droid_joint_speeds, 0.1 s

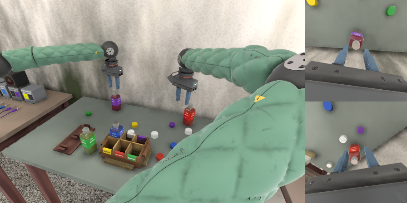R joints -46 135 43 90 119 -78 58, 836 -400 166, 0 0 -100, 48 88 0, 43. L joints 105 22 -95 79 -77 93 -132, 881 5 163, 0 0 -100, 16 99 0, 42. Torso joints 459. Camera 135 -451 556, 83 24 -50, 29 -96 2

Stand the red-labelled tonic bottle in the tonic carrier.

[-0.13, 0.08, -0.04, -0.38, 0.04, -0.05, -0.07, 0.61, 0.00, 0.00, 0.00, 0.00, 0.00, 0.00, 0.00, 0.61, 0.000]
